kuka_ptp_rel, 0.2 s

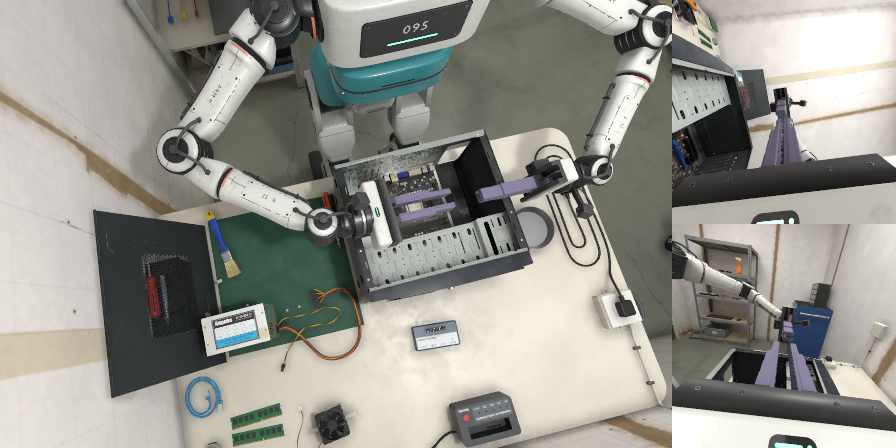R joints 68 52 -78 104 -24 39 -84, 444 2 1042, 0 99 -14, 100 0 0, 18. L joints 64 59 -86 94 6 58 -25, 452 84 1037, 1 -99 13, 1 13 99, 1. Torso joints 347. Base. Camera 609 -260 1802, -22 5 -97, 25 97 -1

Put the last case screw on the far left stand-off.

R: PTP_REL {A1 0.02, A2 -0.07, A3 -0.03, A4 0.05, A5 -0.14, A6 -0.11, A7 0.12}
L: PTP_REL {A1 -0.01, A2 -2.82, A3 0.53, A4 0.97, A5 -0.17, A6 -3.20, A7 -0.01}
L: GRIP(0.3)
